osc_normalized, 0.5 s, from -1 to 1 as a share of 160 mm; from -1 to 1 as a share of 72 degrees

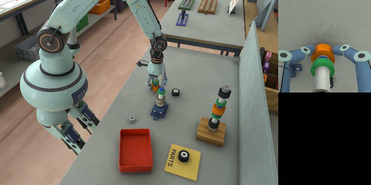R 413 152 37, 0 0 -100, 48 88 0, 40, tips 0 -30 147, 23 13 146, -25 14 147. Base. Camera 621 -718 745, -25 72 -65, 94 33 1

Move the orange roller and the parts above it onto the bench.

[0.000, -0.001, -0.044, 0.000, 0.000, 0.000, 0.64, 0.000, 0.000, 0.000, 0.004, 0.008, 0.001, 0.000, 0.000, 0.000, 0.000, 0.000, 0.000]
